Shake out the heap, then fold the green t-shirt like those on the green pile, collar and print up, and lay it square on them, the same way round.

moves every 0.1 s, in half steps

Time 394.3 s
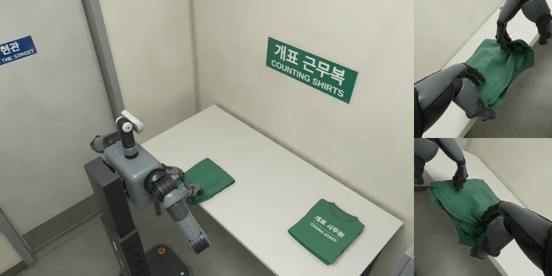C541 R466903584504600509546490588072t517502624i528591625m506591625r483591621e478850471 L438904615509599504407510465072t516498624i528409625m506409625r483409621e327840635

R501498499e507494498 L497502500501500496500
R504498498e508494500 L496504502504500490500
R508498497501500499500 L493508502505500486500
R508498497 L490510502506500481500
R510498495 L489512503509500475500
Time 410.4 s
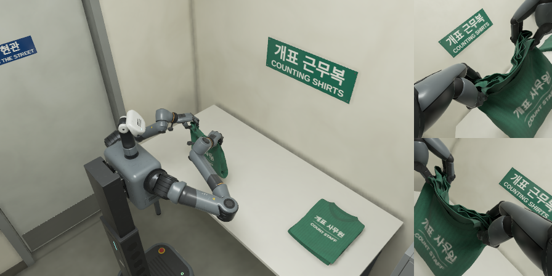C541 R501821610520591538542458580004t518540622i525561625m506561625r487554621e511817491 L470822645539591515415542469003t518456620i525437624m506437624r486442621e362845647

E355460
E374465
E402473
E436482
hold
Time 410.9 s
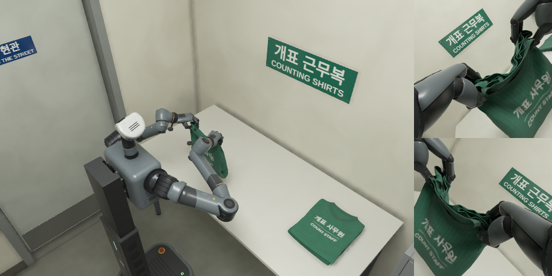C541 R501821610520591538542458580004t518540622i525561625m506561625r487554621e511817491 L470822645539591515415542469003t518456620i525437624m506437624r486442621e362845647

hold
hold
hold
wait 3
B500500498
B501500493
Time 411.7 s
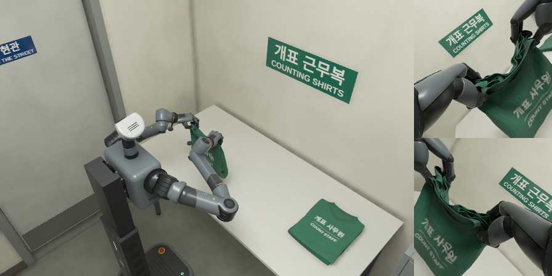C541 R501821610520591538542458580004t518540622i525561625m506561625r487554621e511817491 L470822645539591515415542469003t518456620i525437624m506437624r486442621e362845647

B501500486
B502500478
R503500497 B502500471
B503500464
L501500499 B504500458
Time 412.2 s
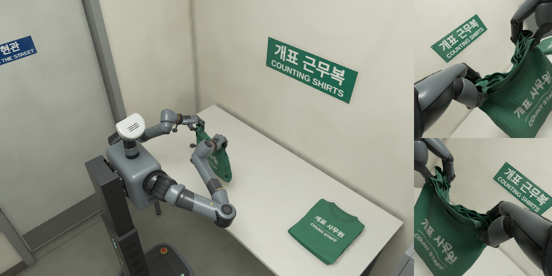C541 R507821601523591536549458576004t518540622i525561625m506561625r487554621e508817481 L480822638540591511412542477003t518456620i525437624m506437624r486442621e372845649

R500498497 B504500453
L501500499 B504500447
Ri498482493 L500498497 B505500442
B506500436
Rm500489495 B506500432
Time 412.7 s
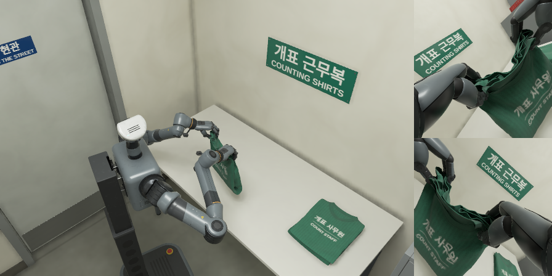C541 R520821578530591530563458565004t517540622i525561625m506561625r487554621e496816460 L501822620542591503409542495002t518456620i525437624m506437624r486442621e397845652

R501500498t503523489 B507500428
B507500424
B507499420
B507499417
L499498497 B507499416
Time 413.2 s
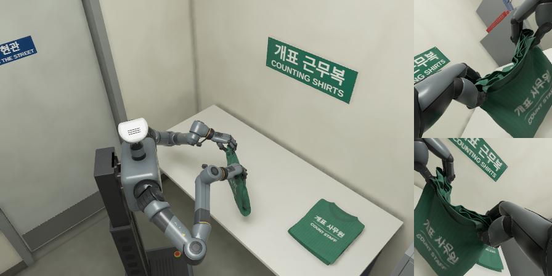C541 R529821546536591522577458547004t517540622i525561625m506561625r487554621e473816436 L521822592541591493411542518002t519456620i525437624m506437624r486442621e432845648

B508499414
B508499413
L500500500 B508499413
B507499414
B507499415
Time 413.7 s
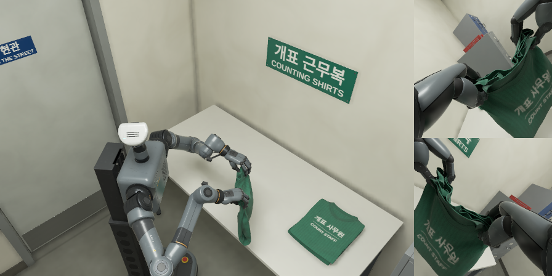C541 R528821501542591508589458518004t516540622i525560625m506561626r487554621e441816418 L535822546536591479422542547002t519456620i525437624m506438624r486442621e469845632

Li499517494 B507499416
B508499418
B507499421
B507499424
B506499428
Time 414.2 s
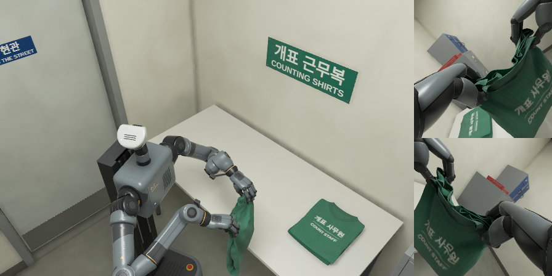C541 R514821464542591495590458490004t515540621i525560625m506561626r487554621e406816411 L535822505528591469440542568002t519456620i525437625m506438624r486442621e497845607

B506499432
B505499437
B505499442
Lm500507498 B505500448
Rt506524489 B504500453
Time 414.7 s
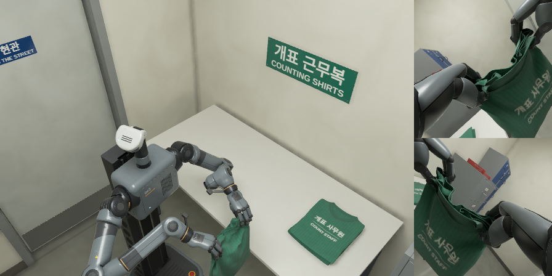C541 R496821440540591486585458470004t514540621i525560625m506561626r487554621e379816412 L526822475521591463457542580002t519455620i525437625m506438624r486442621e512845583

Ri499483493 B503500459
R499498503 L500498504m500507497 B503500465
R499498503 Lt501481491i499518494r500501500 B503500472
B502500479
B501500486
